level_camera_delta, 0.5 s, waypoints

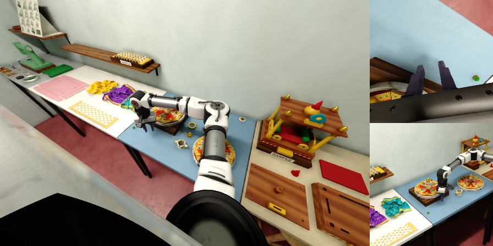R -215 579 469, 0 100 -1, -98 0 -22, 29. Base. Camera 1449, 0 74 67, 100 0 0

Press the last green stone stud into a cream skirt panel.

R370516570501459501500 B500500500
